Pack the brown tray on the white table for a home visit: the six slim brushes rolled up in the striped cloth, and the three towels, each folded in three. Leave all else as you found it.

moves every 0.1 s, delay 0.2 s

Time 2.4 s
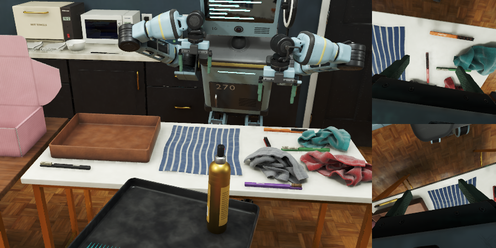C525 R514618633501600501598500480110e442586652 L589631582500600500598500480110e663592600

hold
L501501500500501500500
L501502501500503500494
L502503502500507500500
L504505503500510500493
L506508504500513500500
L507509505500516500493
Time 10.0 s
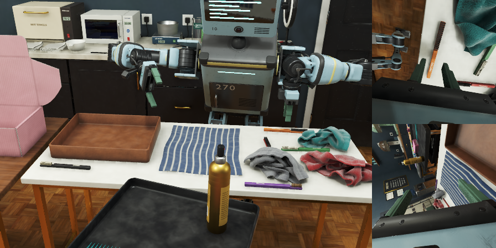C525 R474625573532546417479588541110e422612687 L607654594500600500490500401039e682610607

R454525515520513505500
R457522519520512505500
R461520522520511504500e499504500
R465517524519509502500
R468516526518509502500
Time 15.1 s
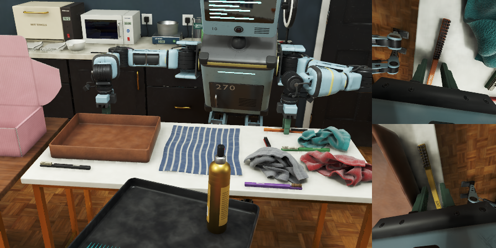C525 R418669616500600500509500600029e422619693 L607669594500600500489500401033e683617607

hold
R500500500500500500496 L500500500500500500496
hold
R500500500500500500496 L500500500500500500496
hold
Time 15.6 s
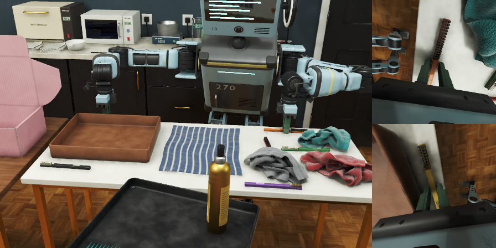C525 R418669616500600500509500600017e422619693 L607669594500600500489500401020e683617607

R500500500500500500497 L500500500500500500496
hold
R500500500500500500497 L500500500500500500497
R500500500500500500497
R500500500500500500497 L500500500500500500497
R500500500500500500497 L500500500500500500497
R500500500500500500497 L500500500500500500497
R500500500500500500497 L500500500500500500497
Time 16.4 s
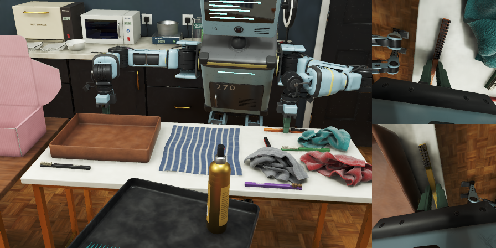C525 R418669616500600500509500600012e422619693 L607669594500600500489500401012e683617607

R500500500500500500497 L500500500500500500497
R500500500500500500497 L500500500500500500497
R500500500500500500497 L500500500500500500497
R500500500500500500497 L500500500500500500497
R500500500500500500497 L500500500500500500497
R500498500500500500497 L500498500500500500497
R500494500500500500497 L500494500500500500497
R500488500500500500497 L500489500500500500497
R501483501500500500497 L500483500500500500497
R501478501500500500497 L500477500500500500497
R500472501500500500497 L500472500500500500497
R503471501500500500497 L498471499500500500497
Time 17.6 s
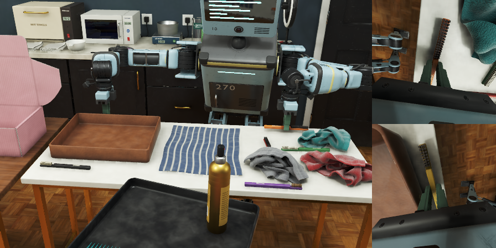C525 R419665616500600500509500600012e422618693 L607665594500600500489500401012e683615607

R508474500500500500497e499497498 L497474499500500500497e495485498
R516480498500501500497 L495479498500500500497
R525486497501501500497 L492485497500500500497
R534491495501501500497 L490491496500500500497
R540494494500502500497 L488495494500500500497
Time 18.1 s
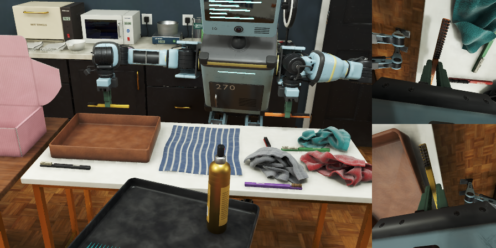C525 R422651616500600499509501600012e422616691 L606651594500600500489500401012e681608606

R544497494500502500497 L487497494500500500497
R544498493500502499497 L486498495500500500497
R544498493500502499497e504493482 L486498495500500500497
R544497493500502500497e504492480 L486497494500500500497
R545497494500501500497e506492476 L486497494500500500497
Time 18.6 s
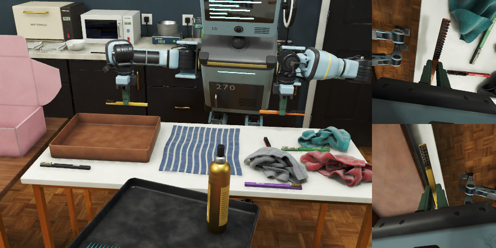C525 R444648613500600500512500599012e422614684 L599648591500600500489500401012e675606602

R545497494500501499497e507494474 L487497494500500500497
R544497493500502499497e508492474 L487497494500500500497
R544498493500502499497e510492472 L486498495500500500497
R544498494500502499497e513490470 L486498495500500500497
R544497494501502500497 L487497495500500500497
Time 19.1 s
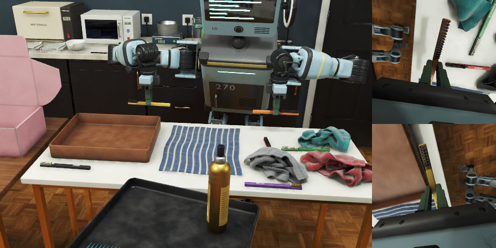C525 R467646609500600500516500599012e426610671 L592646588500600500489500401012e667605598

R541496494500502500497 L488497495499500501497
R536498495500501499497 L489499495499500501497
R528498496500501499497 L491498496500500500497
R518499497 L494498498500500500497
R510500498 L497499499500500500497
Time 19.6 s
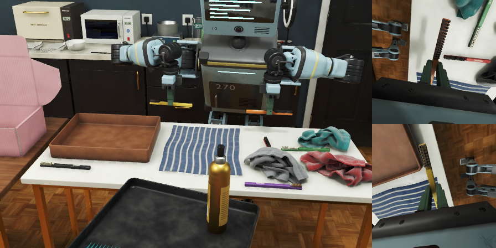C525 R490645606500600500519500598012e433606655 L585645585500600500489500401012e661604595

L499500500500500500497
R501500500 L500500500500500500497
L500500500500500500497
L500500500500500500497
L500500500500500500497 B502498501
L500500500500500500497 B508493503
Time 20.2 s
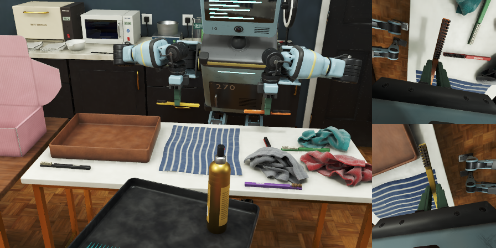C525 R495645605500600500519500598012e436605651 L583644585500600500489500401012e659603594

R499500499500500500497 L499500499500500500497 B516487506
R498501498500500500497 L498501498500500500497 B525480509
R498501498500500500497 L498501498500500500497 B532474511
R499501499500500500497 L499501499500500499497 B537470513
R499501500500500500497 L499500500500500499497 B539468514
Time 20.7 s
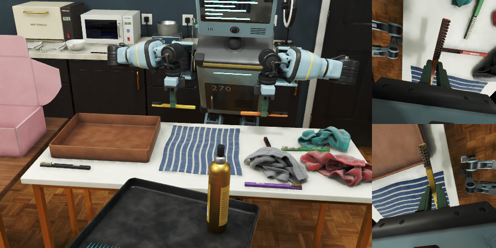C525 R490644597500600500517500598012e430605644 L578644578499600500491500400012e654603591

R500500500500500500497 L500500500500500500497 B540467514
R500500500500500500497 L500500500501500500497 B540468514
R500500500500500500497 L500500500501500500497 B537470513
R500500500500500500497 L500500500500500500497 B532474512
R501499501500500500497 L501499501499500500497 B525479509
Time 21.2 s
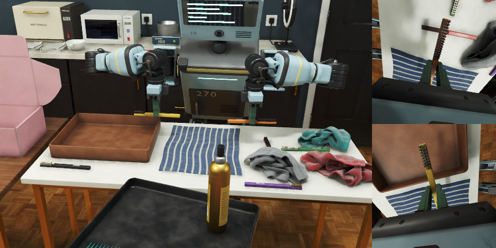C525 R474645574500600500512500599012e413605619 L563644561500600500496500400012e639603577

R501499501500500500497 L501499501499500500497 B517486506
R501499501500500500497 L502500501500500501497 B508493503
R501499502500500500497 L502500501500500501497
R502499502500500500497 L502499502500500500497
R501500501500500500497 L500499501500500500497
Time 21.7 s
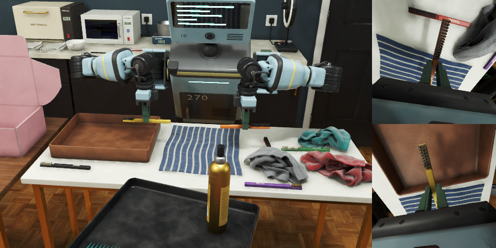C525 R467645563500600500510500600012e403605604 L557645552500600500499500400012e631603569

R500500499500500500497 L499500499500500500497
R499500499500500500497 L499500499500500500497
R500500500500500500497 L500500500500500500497
R500500500500500500497 L500500500500500500497
R500500500500500500497 L500500500500500500497
R500500500500500500497 L500500500500500500497
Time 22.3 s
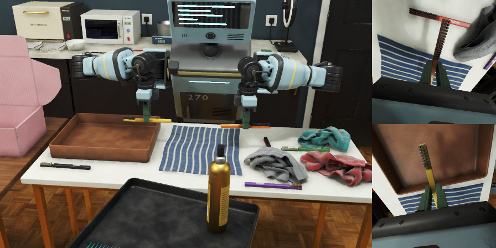C525 R468645564500600500510500600012e404605605 L557644553500600500499500400012e631603570

R500500500500500500497 L500500500500500500497
R500500500500500500497 L497501500500500500497
R500500500500500500497 L493503499500501500497
R500500500500500500497 L485506499500501500497
R500500500500500500497 L478509499500501500497
R500500500500500500497 L470512498500502500497
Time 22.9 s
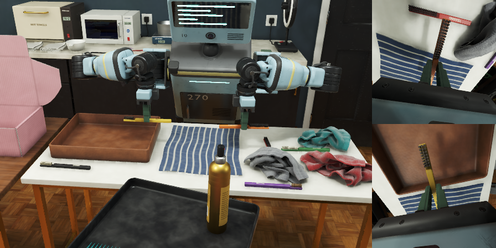C525 R468645564500600500510500600012e404605605 L555645552500600500498500400012e630604569

R500500500500500500497 L464515497500503500497
R500500500500500500497 L461517497500503500497e465503488
R500500500500500500497 L460517497499503500497
R500500500500500500497 L460515497499503500497
R500500500500500500497 L461516498500503500497
